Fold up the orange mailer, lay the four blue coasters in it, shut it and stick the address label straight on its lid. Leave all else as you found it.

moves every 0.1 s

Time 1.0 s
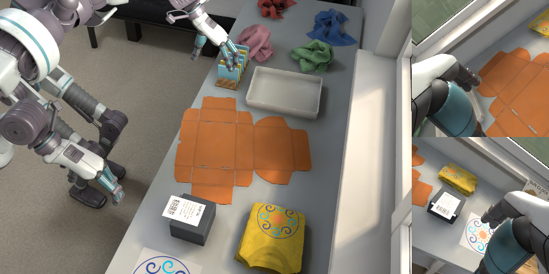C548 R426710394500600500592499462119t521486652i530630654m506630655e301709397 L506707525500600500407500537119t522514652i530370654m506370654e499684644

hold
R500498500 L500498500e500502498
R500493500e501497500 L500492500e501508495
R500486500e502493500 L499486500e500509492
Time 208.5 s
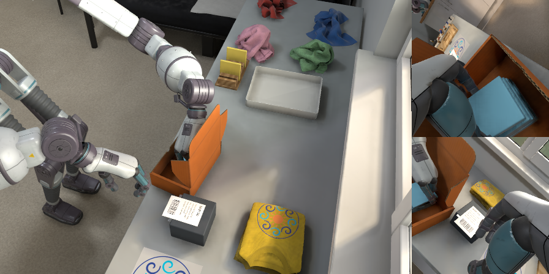C548 R444721402500600501600500497044t521526653i530590654m505591654e308669365 L491761452527595486546501589059t522498653i522392655m509444578e439719578

L501512500499500497500
hold
L500502500
hold
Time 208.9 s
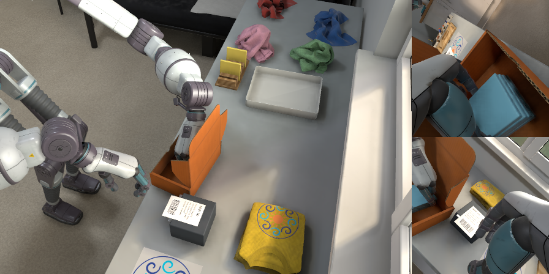C548 R444721402500600501600500497044t521526653i530590654m505591654e308669365 L491763452529595485546500589059t522498653i522392655m509444578e438721579

hold
L501500501t500495500i500504500
L501500502t500499500i500500501
Lt500501500i500499500
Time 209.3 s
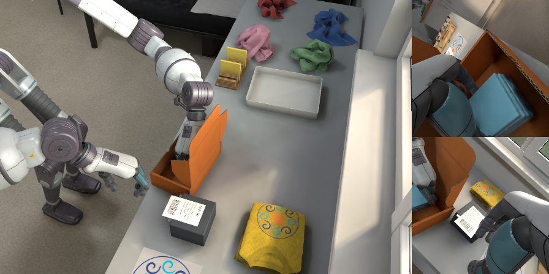C548 R444721402500600501600500497044t521526653i530590654m505591654e308669365 L491763453529595485546500589060t522498653i521391655m509444578e438721579

hold
Lt500501500i500500499
L500499500t500501500i500499500
L500495500t500505500i500495500m500500501
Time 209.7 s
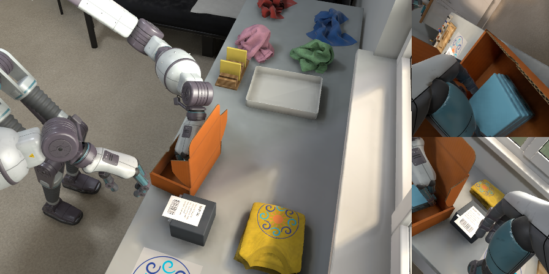C548 R444721402500600501600500497044t521526653i530590654m505591654e308669365 L491763453529595485546500589063t522500653i521390654m509444578e438721579

L500489500t500508500i500489500m500501507e505494503
L500475500i500490500m500502509
L501462501t500503500i500494500m500502509
L500454503500499501500t500499500m500500507
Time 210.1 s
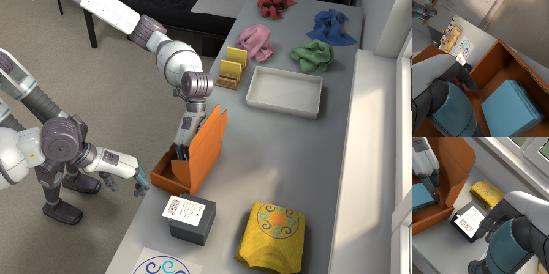C548 R444721402500600501600500497044t521526653i530590654m505591654e308669365 L492751453529594485545500589074t522508653i521379654m509447588e441717580

L498455508501497504500t500497500m500499505
L495456523504492511500
L494460539506487517500m500500502
L498466551506483520500m500500501
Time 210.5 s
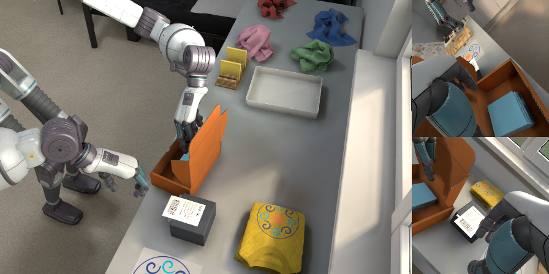C548 R444721402500600501600500497044t521526653i530590654m505591654e308669365 L489733465514599493532502595072t522505653i521379654m509446592e446711585

L503473557505480521500
L512481560504479521500
L521487561502478520500e497494542
L527492561501478518500
